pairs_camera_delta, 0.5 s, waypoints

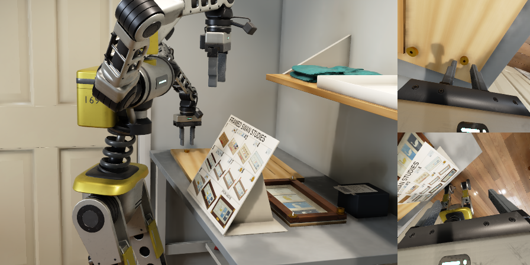R 47 -135 1493, -3 98 20, -22 19 -96, 110. L -50 42 2474, -2 98 20, -93 5 -38, 32. Base. Camera 600, 3 -98 -20

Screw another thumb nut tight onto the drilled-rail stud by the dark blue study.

R: position x=+0 y=+0 z=+0 | L: position x=+0 y=+24 z=+2 rotation rx=+0.0 ry=+2.5 rz=+0.5 | base forward=+0 left=+0 turn_left=+0.0
